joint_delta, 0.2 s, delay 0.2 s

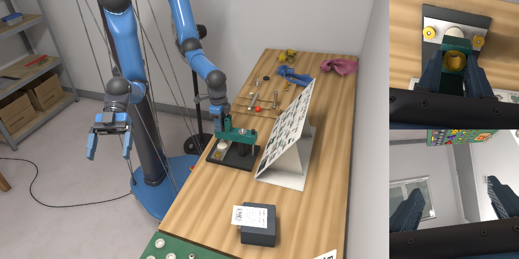R joints 63 -6 131 -8 -61 7, 279 -656 1168, 31 -85 -42, 94 34 0, 94. L joints -48 25 72 -2 -95 48, 424 -161 933, 4 0 -100, 1 100 0, 35. Torso joints 809. Base. Camera 802 -1102 1717, -37 70 -61, 91 40 -10

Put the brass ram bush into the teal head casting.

R500501499500500500500 L499505492500502520465 B500500500
